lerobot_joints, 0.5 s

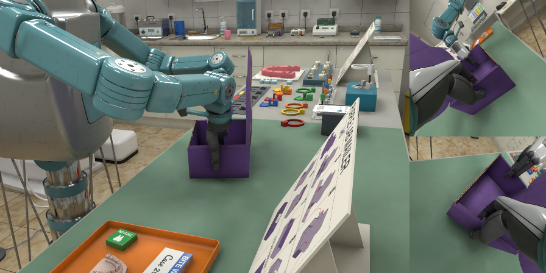R joints 70 31 -86 89 78 -63 -30, 454 -107 872, -1 -29 -96, 7 95 -29, 12, tips 15 29 123, 15 68 124, 6 44 69. L joints 42 32 -42 85 89 -72 -64, 463 113 902, 0 -21 -98, 0 98 -21, 0, tips 16 -36 123, 17 -53 125, 7 -45 63. Torso joints 359. Base. Camera 468 -1057 1300, -4 94 -34, 100 3 -5
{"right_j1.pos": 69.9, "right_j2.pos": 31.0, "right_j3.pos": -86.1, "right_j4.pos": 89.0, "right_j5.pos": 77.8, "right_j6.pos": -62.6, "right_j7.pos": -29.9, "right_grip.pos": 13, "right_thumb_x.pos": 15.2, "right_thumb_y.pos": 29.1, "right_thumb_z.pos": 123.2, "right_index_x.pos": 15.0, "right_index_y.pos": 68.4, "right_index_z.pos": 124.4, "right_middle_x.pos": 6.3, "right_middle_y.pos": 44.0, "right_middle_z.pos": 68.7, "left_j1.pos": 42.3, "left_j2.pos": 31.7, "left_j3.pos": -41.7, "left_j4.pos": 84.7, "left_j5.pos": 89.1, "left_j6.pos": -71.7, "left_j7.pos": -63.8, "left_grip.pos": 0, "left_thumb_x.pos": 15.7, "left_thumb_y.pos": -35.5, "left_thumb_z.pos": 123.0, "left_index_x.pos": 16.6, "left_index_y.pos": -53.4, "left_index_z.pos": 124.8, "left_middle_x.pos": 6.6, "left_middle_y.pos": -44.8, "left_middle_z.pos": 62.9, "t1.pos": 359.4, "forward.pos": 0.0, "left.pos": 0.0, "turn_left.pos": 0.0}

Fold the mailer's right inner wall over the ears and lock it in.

{"right_j1.pos": 68.4, "right_j2.pos": 33.0, "right_j3.pos": -84.7, "right_j4.pos": 88.8, "right_j5.pos": 80.1, "right_j6.pos": -60.5, "right_j7.pos": -33.4, "right_grip.pos": 0, "right_thumb_x.pos": 17.1, "right_thumb_y.pos": 47.4, "right_thumb_z.pos": 118.1, "right_index_x.pos": 17.5, "right_index_y.pos": 48.2, "right_index_z.pos": 119.5, "right_middle_x.pos": 6.3, "right_middle_y.pos": 44.3, "right_middle_z.pos": 66.5, "left_j1.pos": 42.0, "left_j2.pos": 31.5, "left_j3.pos": -41.9, "left_j4.pos": 84.0, "left_j5.pos": 88.9, "left_j6.pos": -71.6, "left_j7.pos": -64.3, "left_grip.pos": 0, "left_thumb_x.pos": 18.7, "left_thumb_y.pos": -61.7, "left_thumb_z.pos": 111.5, "left_index_x.pos": 22.5, "left_index_y.pos": -24.4, "left_index_z.pos": 108.8, "left_middle_x.pos": 6.6, "left_middle_y.pos": -44.7, "left_middle_z.pos": 63.5, "t1.pos": 359.1, "forward.pos": 0.1, "left.pos": 0.0, "turn_left.pos": 0.0}
